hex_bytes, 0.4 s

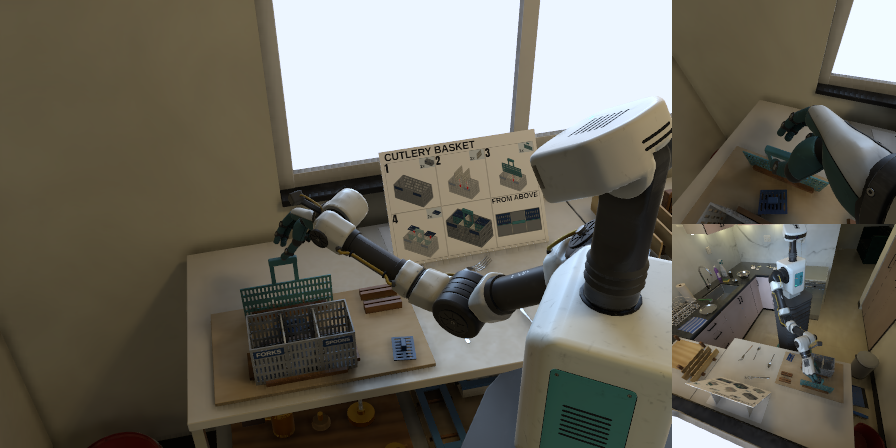R -182 918 1268, -59 80 -9, -22 -5 97, 37, tips 15 21 124, 24 73 126, 7 73 125, -10 40 66, -21 39 60. Base. Camera 1129, -4 56 83, 100 7 0

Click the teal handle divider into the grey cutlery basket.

7EF82983881482985C9CD800800800800800800800800800800800800800800800800800800
